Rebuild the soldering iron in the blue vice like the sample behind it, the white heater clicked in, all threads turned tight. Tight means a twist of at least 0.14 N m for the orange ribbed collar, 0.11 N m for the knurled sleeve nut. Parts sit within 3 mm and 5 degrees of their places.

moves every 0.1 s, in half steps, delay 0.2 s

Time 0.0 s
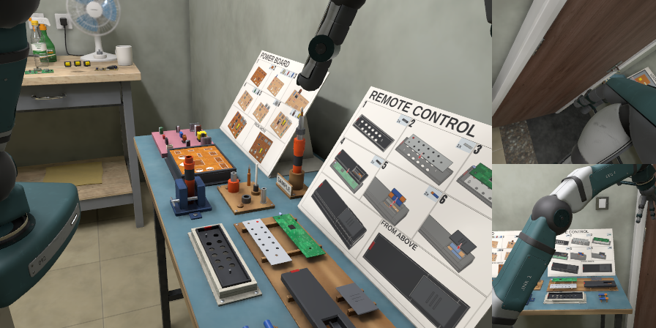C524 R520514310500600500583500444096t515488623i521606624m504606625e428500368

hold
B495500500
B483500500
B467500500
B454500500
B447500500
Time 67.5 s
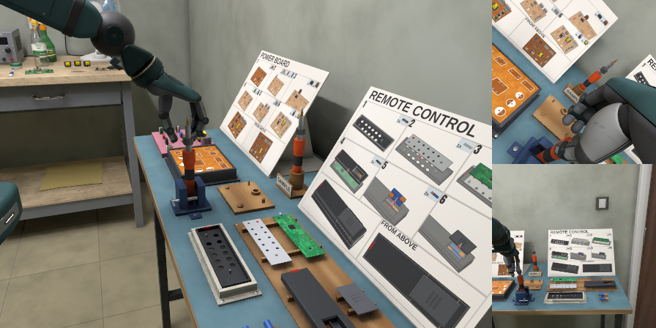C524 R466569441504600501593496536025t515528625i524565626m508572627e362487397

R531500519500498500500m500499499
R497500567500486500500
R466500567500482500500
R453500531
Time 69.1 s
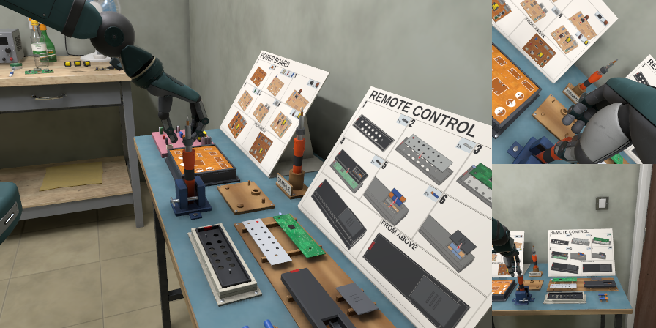C524 R466570441504600501593496536025t515528625i524565626m507572627e362487397

R509500524500494502500m500499500
R504500521i499496499
R501500506i500499500
hold
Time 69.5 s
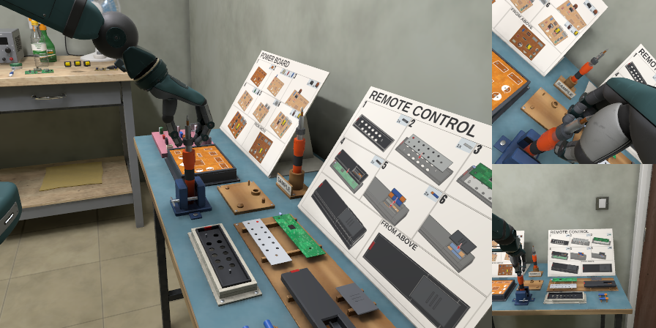C524 R470570440503600501594497534022t515528625i524565626m506565625e365487398

Ri500501500
R510500490500502498500
R526500473500508498500
R520500494500502500500t499500500
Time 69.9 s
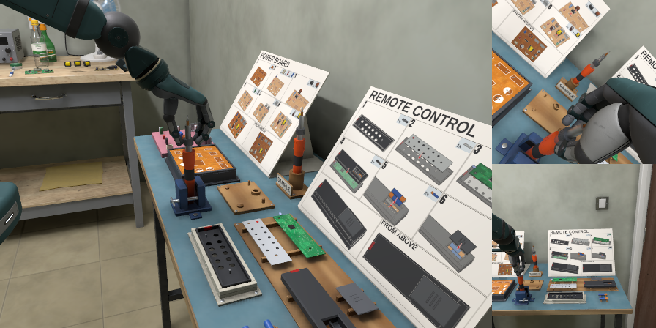C524 R470570440503600501594497534022t516528625i524565626m506565626e365487398

R492500547500488500500
R465500560500484500500
R455500532500490500500t506506499
R470500477500502500500t503504499
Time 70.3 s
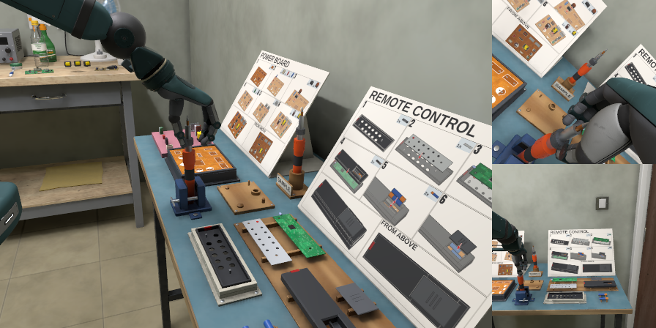C524 R471570443503600501593496536028t511523625i524565625m506565626e366487398

R504498429500516500500t501501500
R533502431500518500500
R546502467m500493497
R531500519500498500500i499496499m500498499
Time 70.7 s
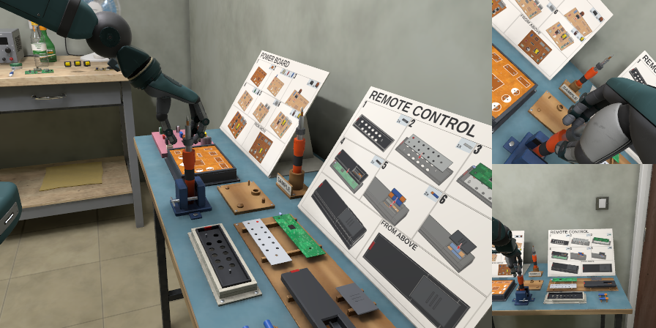C524 R468570437504600501595496532026t515528624i525570626m506568626e363487397

R496502569500486500500
R466500567500482500500
R453498531t508506499
R470502477500504500500
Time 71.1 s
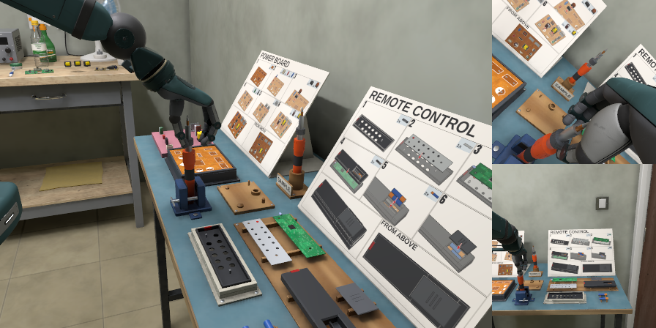C524 R471570443503600501593496536028t510522625i524565625m506565625e366487399

R504500429500516500500
R534500432500518502500t499500500
R546502467t499500500m499493498
R529500518500498500500m500499500
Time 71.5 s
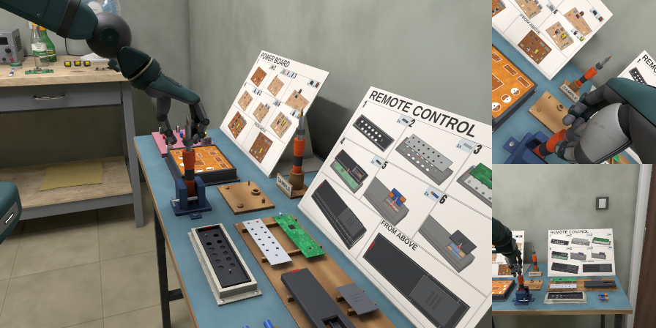C524 R468570437504600501595496532025t516529624i525570626m507568626e363487397

R497502567500484498500
R466500567500482498500
R453500531t508505500
R470500477500504500500t504504500
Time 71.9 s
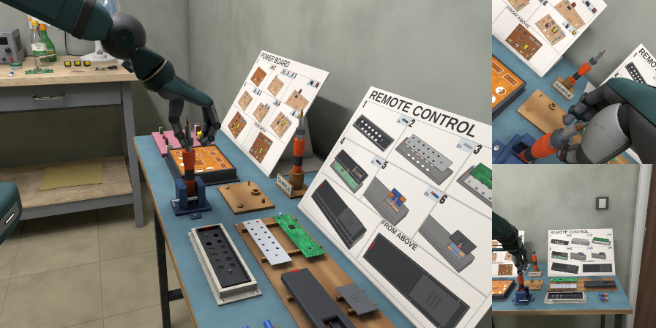C524 R471570443504600501593496537028t509522624i524565625m506565625e366487398

R504498429500516500500t501501500
R534500432500518502500
R546502467m499493498
R531500519500498500500i499495499m500498499
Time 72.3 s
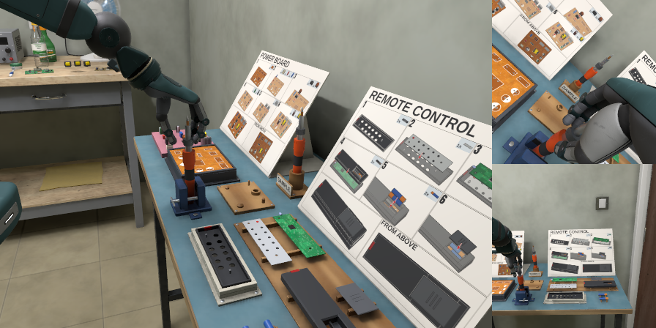C524 R468570437504600501595496532026t516528624i525571626m507568626e363487397

R496502569500484500500i500499500
R466500567500482500500
R453498531t509505500m500501500
R470500477500504500500t504504500
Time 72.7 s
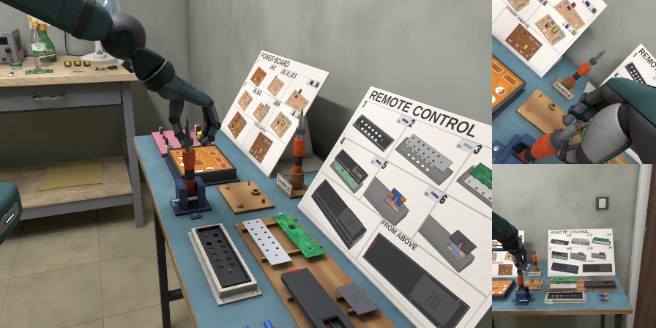C524 R471570443503600501593497537027t510523625i524565625m506565625e366487399

R504498429500516500500t501501500
R524500442500516500500
R520502494500502500500t499500500m499493499
R509500524500494500500i498494499m500498500
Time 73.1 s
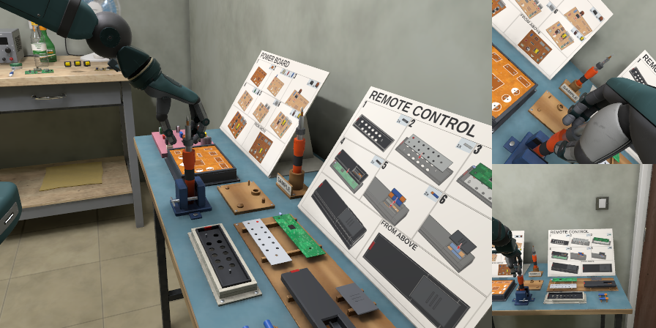C524 R468570437504600501595496532026t516528624i525570626m507569626e362487397

R504500521i499496499
Ri500499500
hold
Ri500501500
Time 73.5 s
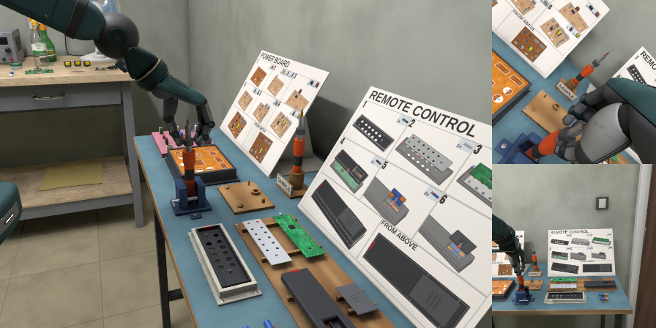C524 R470570440503600501594496534021t515528624i523564625m507565625e365487398

R500500500496494499500t500499500i500502500m500502500
R500500500489484496500
R500500502483476494500
R499500504481472492500t500499500
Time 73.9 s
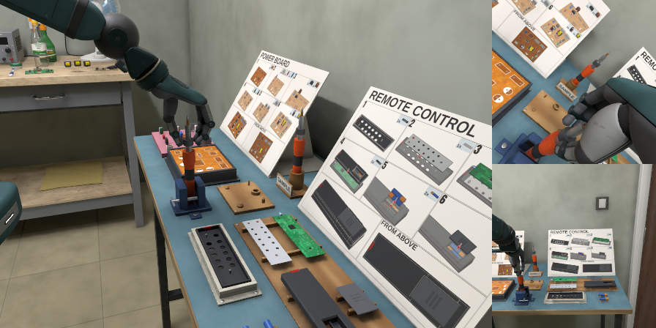C524 R470570440504600499593496537023t515528624i524566625m507566625e365487398

R499500504482472490500
R497500504482472490500
R495500503482474490500
R497500504484474489500
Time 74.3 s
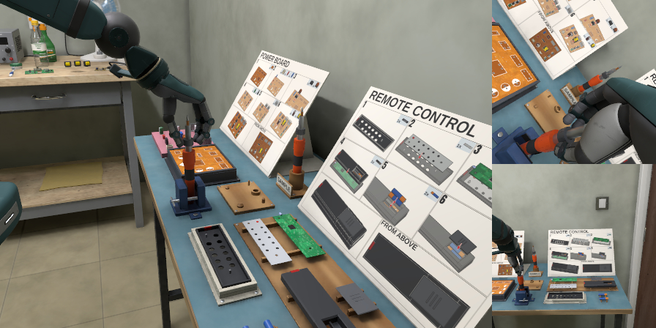C524 R470570440512598487583497555025t515527624i524566625m507567625e365487398

R497500504484474487500
R496502501482474486500
R496502501483474484500
R496500501483474482500
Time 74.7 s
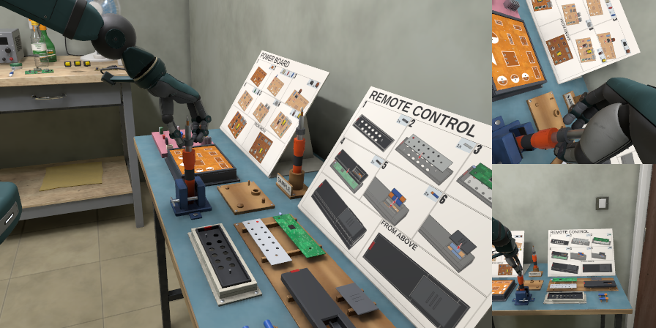C524 R470570440524595478571498571025t515527624i524566625m507567625e363487397

R496502501483476482500
R494502501484476480500
R493502503484476478500
R494502501485478474500
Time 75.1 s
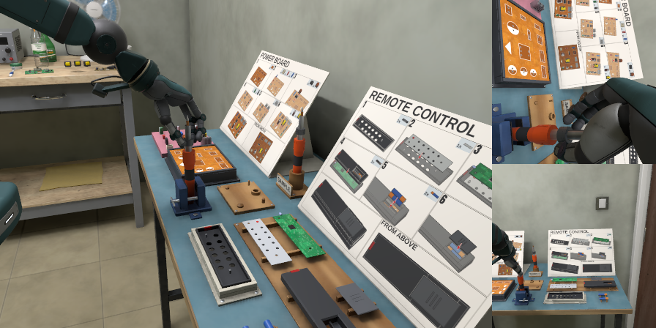C524 R470570440541587473556500583025t515527624i524566625m507567625e360486396

R496504501490484480500
R498502500494492491500
hold
R500500500500500500500
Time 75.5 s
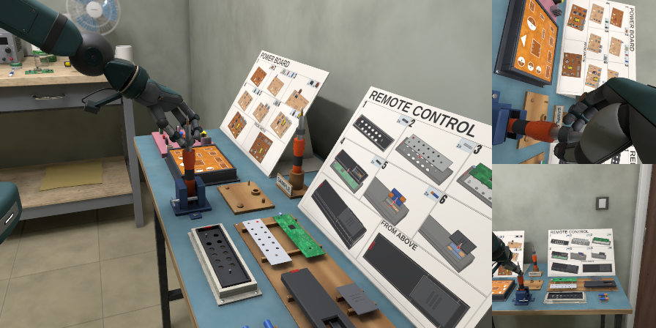C524 R469570440558577472543500590025t515527624i524566625m507567625e358486395

Rt500506500i500495500m500495500
hold
Ri500495500m500495500
Rt500499500i500495500m500494500
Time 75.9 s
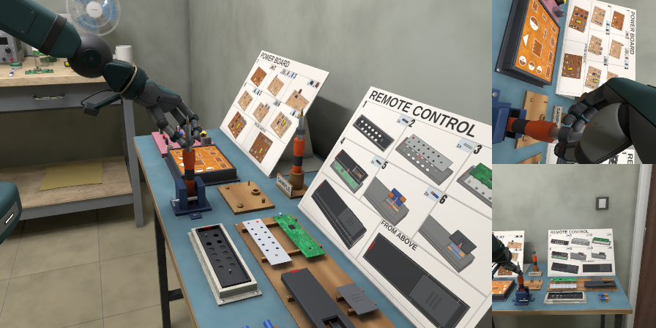C524 R469570440558577472543500590019t515530625i524563625m507564626e358486395

Ri500495500m500495500
Ri500500499m500494500
Rt501507498i499497499m500497499
Rt502520494i498491497m499493496
Rt503530489i497485495m499488493
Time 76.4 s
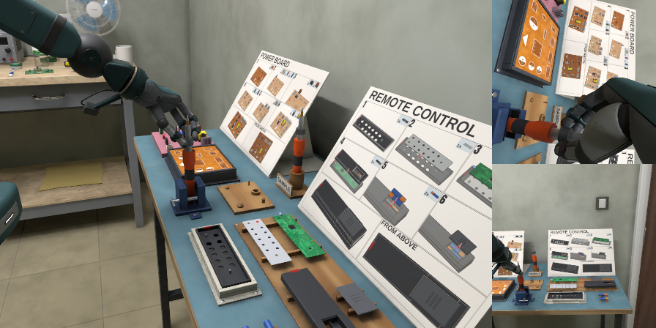C524 R469570440558577472543500590015t515530624i524560625m507558626e358486395

Rt502524492i498488496m499490495
R500498498503504505500
R502496498509514516500
R505496497514520523500
R505496497514522523500
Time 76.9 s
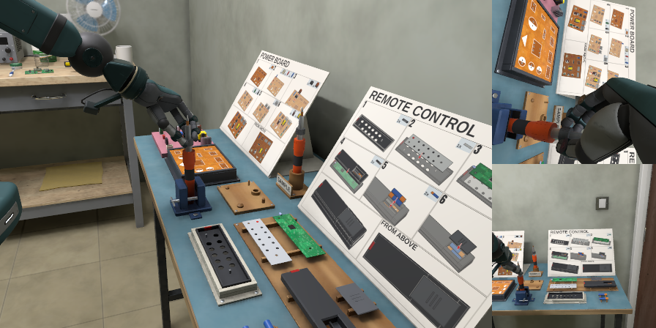C524 R469570440552581472547500588012t514532624i524559625m506558625e359486396

R503496495514524521500t504526490i497487495m499489494
R503498495514524521500t505529488i497486494m499487493
R503498495514524519500t506531486i497484493m499485492
R502496492515526517500
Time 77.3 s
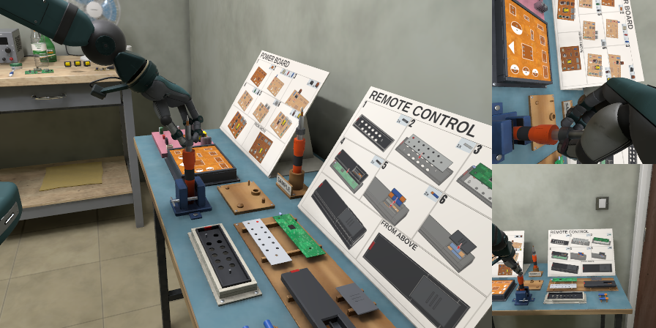C524 R469570440533591474561500579011t513532624i524559625m506558625e362487397

R501496494515526515500m500486493
R501496496516526513500t507529488i496482493
R501498496516526513500
R501498496516526513500
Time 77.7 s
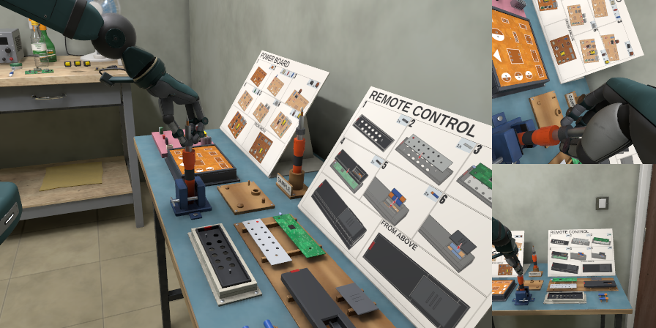C524 R470570439518596480575500566009t511534623i525560625m506557624e364487398

R499498496514526511500t510528488
R499500496514526509500
R499500496516526510500
R499500496516526510500t512528488i496481492
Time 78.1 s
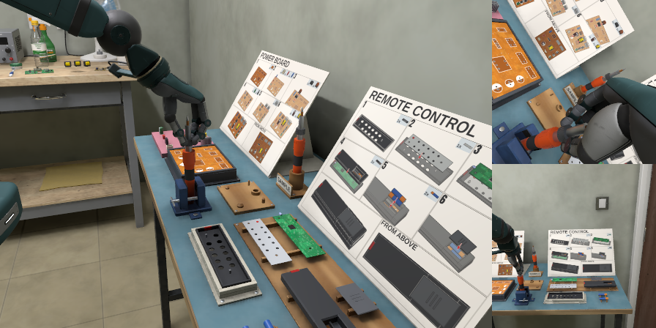C524 R470570439507599489586500551008t510535623i525560625m506557624e365487398

R497500495517526508500
R497500495517526508500
R496500497517526506500t513527488
R496500497517526506500
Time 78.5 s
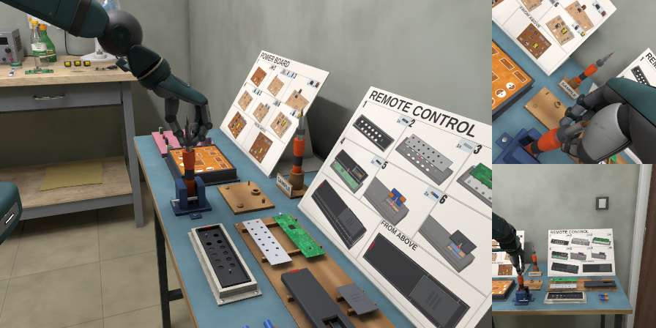C524 R470570439500600500594500533007t510536623i526559625m506557624e365487398

R496500497517526506500t515527488
R496502497520526504500
R496502497520526502500t515527487i493481491
R496502497520526502500
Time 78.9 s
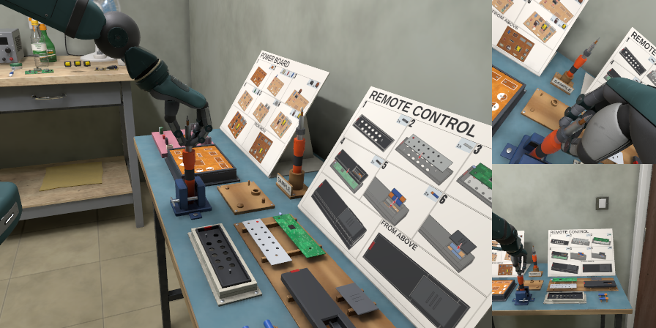C524 R470570439499599514599499515008t511535623i527559625m506558624e364487397

R494502499520526502500
R494504499520526502500
R494504501520524500500t516527488i500479492
R494500501521524498500
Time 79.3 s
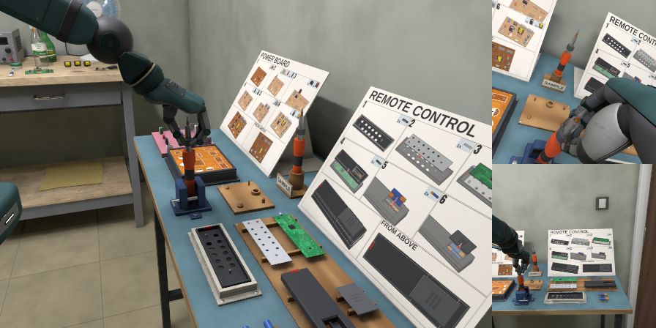C524 R469570438501596528600500496007t511537622i520562626m506555624e362487396

R494502501523524497500
R496502501524524495500i498476490m499490495
R497500504519518496500
Rt515523489i494474488
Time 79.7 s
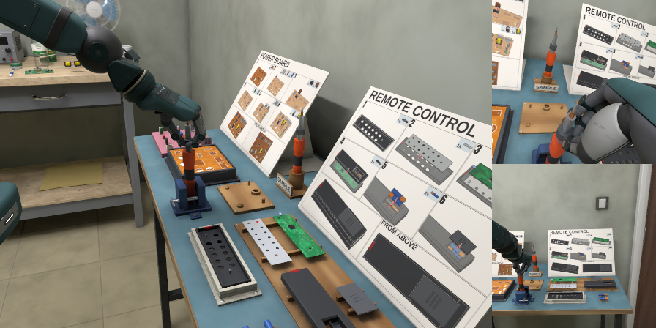C524 R469571438509590542598500478004t511539622i525562627m506553623e359486395

Rt507523490i491484494m500492496
R503498507500500498500
hold
Rt509521490i493480492m501494496
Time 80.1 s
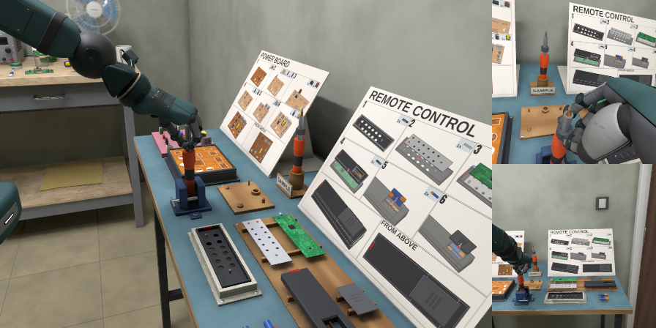C524 R468571438512588546597501474000t510541621i528562626m505550622e358486395

Rt505511496i497489497m500497498
Rt499500500i501499500m499500500
Rt499498500i501502500m499502501
Rt500496500i501504500m500504501
Rt502489501i500510499m500514502
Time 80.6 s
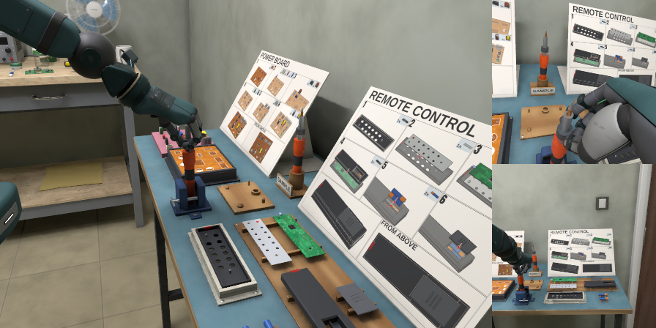C524 R468571438512588546597501474003t509539622i528564627m504551622e358486395

Rt504485502i498507499m500517503
Rt505487502i497503498m501521503
Rt504494501i497498499m503516502
Rt502499501m502504501
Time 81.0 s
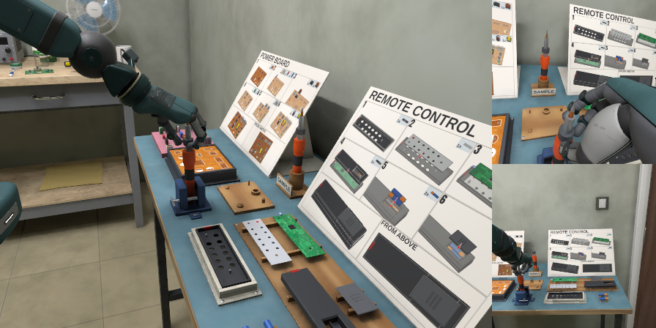C524 R469571439512588546597500474028t513526623i526572626m504566624e359486395

Rm501498501
R502500502494494501500t501502500i499497500
R507498504485484503500t500502500m500495500
R509496506479478504500t501506499m500498499
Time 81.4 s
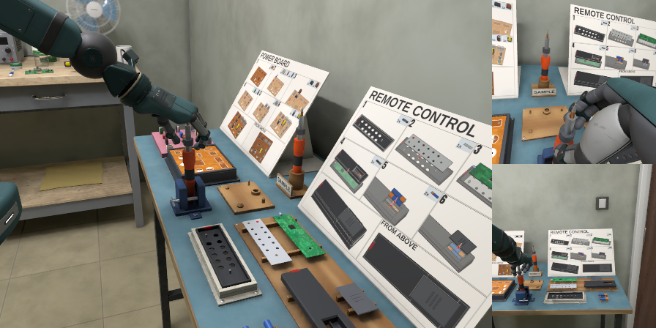C524 R469571439511589545597500476030t515525624i524569625m506570625e359486395

R507496506477476503500t500501500m500498500
R503498505477474503500t501505499i500497499m500497499
R501498504477474501500t501511497i499494498m500494498
R501498504478474499500t501513497i499493499m500493498
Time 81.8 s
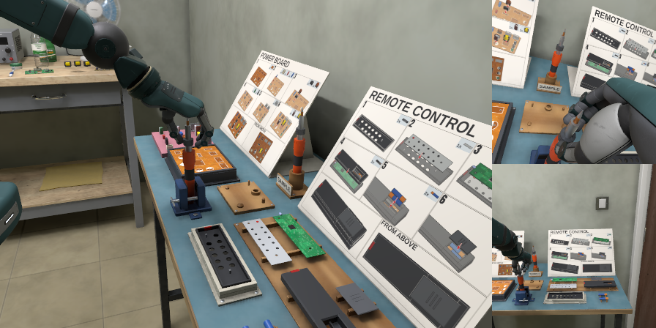C524 R470570439502595530600500493024t515528624i524566625m506567625e363487397

R501498504480472500500t499497501i500502501m500502501
R503498505480472498500t499494502m500504502
R503500505480472498500i501505501
R501500504480472496500
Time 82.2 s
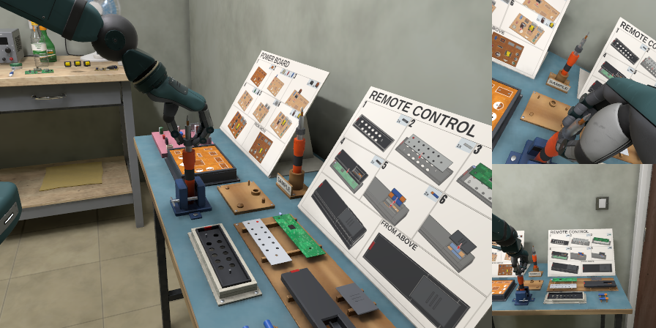C524 R470570439498599515599500513021t515529624i523565625m506565625e365487398

R499498504482472496500t500499500
R497498504483474494500t500501499
R497500504483472492500
R499500504481472492500
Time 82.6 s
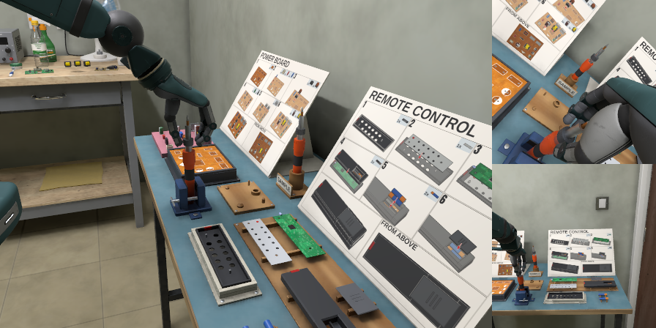C524 R470570439500600500594500533026t515526625i524567625m506567625e366487398

R499500504483472492500
R497500504484472490500
R497500504484472490500
R497500504484472489500
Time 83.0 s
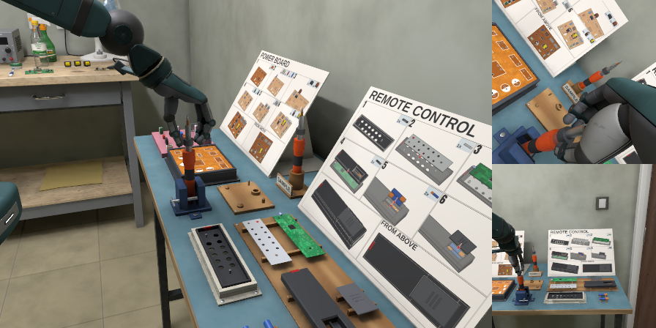C524 R470570440509599487584500554025t515527624i524567625m506567625e366487398

R497502504484472487500
R495500503484472487500
R493500503484474487500
R495502503485474485500
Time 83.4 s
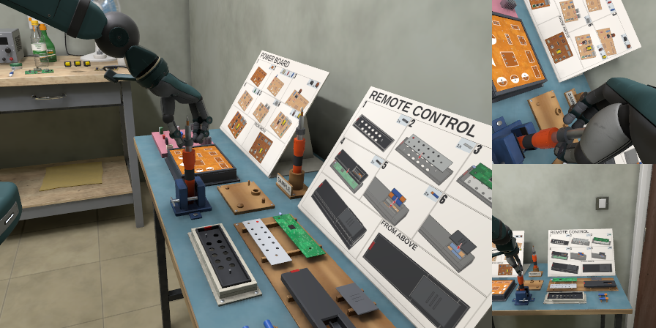C524 R470570440520596479573500569025t515527624i524567625m506567625e364487398

R496502501484474480500
R496502501484474478500
R494502501484474478500
R496502501487480483500
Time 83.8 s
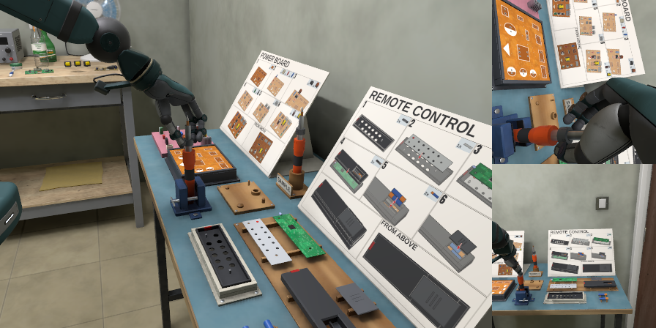C524 R470570440538589473558500581025t515527624i524567625m506567625e361487397

R498500502
hold
hold
Rt500504500i500495500m500495500
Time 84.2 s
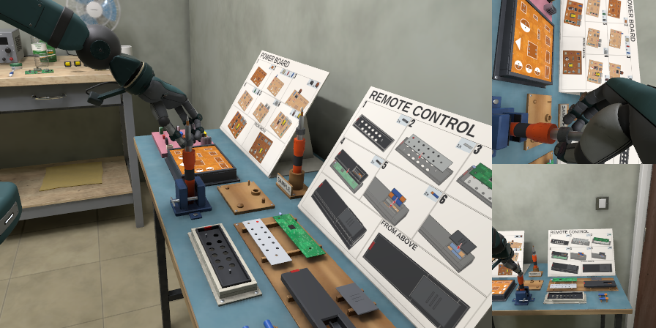C524 R469570440547584472551500586025t515527624i524567625m506567625e360486396

hold
Ri500495500m500495500
Rt500499500i500495500m500495500
Ri500495500m500495500
Ri500495500m500495500
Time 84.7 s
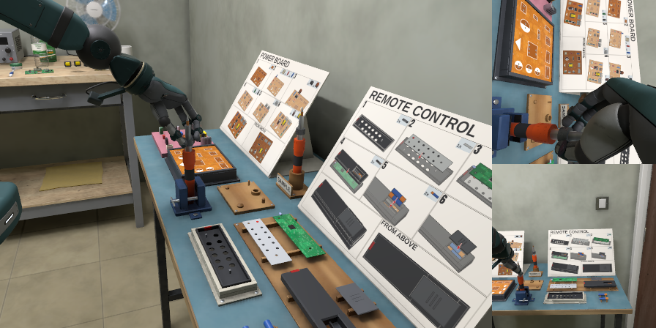C524 R469570440547584472551500586017t515529624i524562625m506562625e360486396

Ri500500499m500494500
Rt501506499i499496499m500497499
Rt502519495i498491497m499492496
Rt503529489i497485494m499487492
R500500498503506505500t502523492i498488495m499489494
R503498496510514512500t502520493m500490495
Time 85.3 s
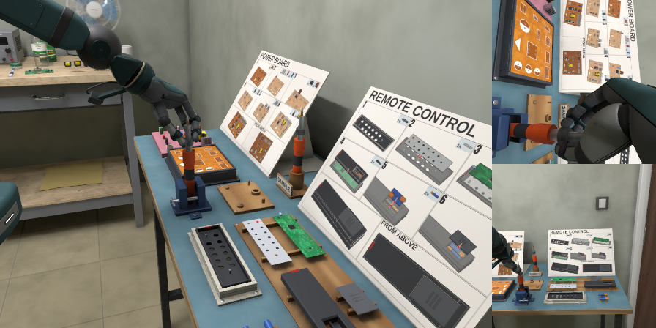C524 R469570440547584472551500586012t515530624i524558626m506557626e360486396

R503498496512522519500i498489496
R503498495514524519500
R501498494514524519500t503523492i497488496m499489494
R501500494515526517500t504526490i496486495m498487493
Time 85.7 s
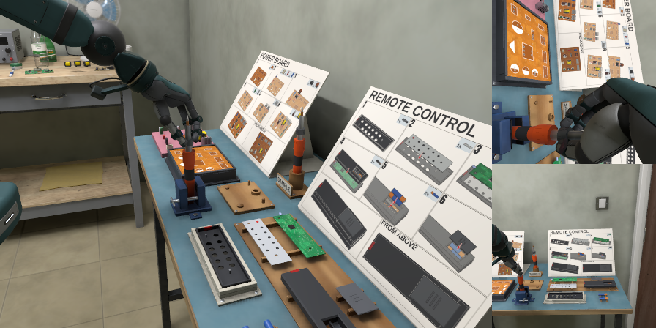C524 R470570440535590474560500580011t514531624i525558625m507557625e362487397

R501500494515526515500t505528488i496484493m498485491
R500500492515526515500t506528488m498485492
R502500492516526513500t508528488
R502498492516526511500t509527489m499484492
